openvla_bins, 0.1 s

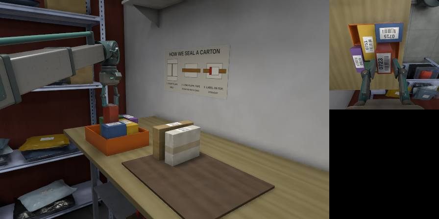R -238 -28 954, 0 98 19, -79 11 -61, 42. Base. Camera 1203, 1 -98 -19

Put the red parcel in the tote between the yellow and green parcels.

128 139 130 128 128 128 102 128 128 128
